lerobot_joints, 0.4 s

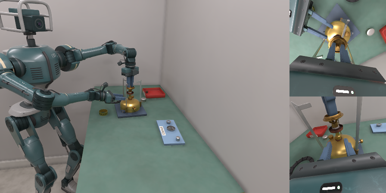R joints 72 -5 -103 83 -14 -38 -85, 469 273 107, 58 79 -21, 80 -59 0, 39. L joints 109 53 -105 88 -78 91 -162, 502 314 186, 0 0 -100, 28 96 0, 16. Torso joints 407. Base. Camera 1127 -662 590, -43 82 -38, 88 48 4
{"right_j1.pos": 71.9, "right_j2.pos": -5.0, "right_j3.pos": -103.0, "right_j4.pos": 83.3, "right_j5.pos": -13.9, "right_j6.pos": -37.8, "right_j7.pos": -84.6, "right_grip.pos": 36, "left_j1.pos": 109.4, "left_j2.pos": 52.9, "left_j3.pos": -105.0, "left_j4.pos": 88.1, "left_j5.pos": -78.4, "left_j6.pos": 91.2, "left_j7.pos": -162.4, "left_grip.pos": 14, "t1.pos": 407.3, "forward.pos": 0.0, "left.pos": 0.0, "turn_left.pos": 0.0}

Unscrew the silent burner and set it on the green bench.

{"right_j1.pos": 71.7, "right_j2.pos": -9.2, "right_j3.pos": -102.4, "right_j4.pos": 75.1, "right_j5.pos": -13.7, "right_j6.pos": -33.7, "right_j7.pos": -84.1, "right_grip.pos": 36, "left_j1.pos": 109.4, "left_j2.pos": 52.9, "left_j3.pos": -105.0, "left_j4.pos": 88.1, "left_j5.pos": -78.4, "left_j6.pos": 91.2, "left_j7.pos": -162.3, "left_grip.pos": 0, "t1.pos": 407.3, "forward.pos": 0.0, "left.pos": 0.0, "turn_left.pos": 0.0}
